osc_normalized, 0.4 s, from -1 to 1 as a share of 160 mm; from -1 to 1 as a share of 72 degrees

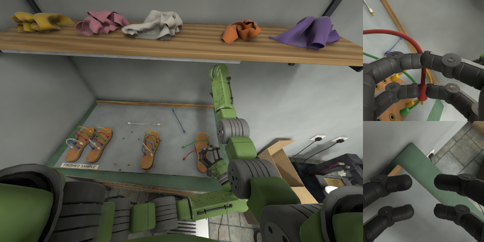R 750 -220 179, 29 -30 -91, -72 -70 0, 21, tips 19 -18 131, 18 19 131, -18 19 130, -18 -19 130. L 402 -99 140, 87 49 2, 28 -54 79, 0, tips 22 4 128, 18 -5 132, -18 -11 130, -18 10 130. Base. Camera 109 3 730, 62 4 -78, 6 -100 0

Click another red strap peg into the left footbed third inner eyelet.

[0.000, 0.000, 0.000, 0.000, 0.000, 0.000, 0.67, 0.000, 0.000, 0.000, 0.000, 0.000, 0.000, 0.000, 0.000, 0.000, 0.000, 0.000, 0.000, 0.268, -0.135, -0.200, 0.361, 0.155, -0.072, 1.00, 0.000, 0.000, 0.000, 0.000, 0.000, 0.000, 0.000, 0.000, 0.000, 0.000, 0.000, 0.000, 0.000, 0.000, 0.000]
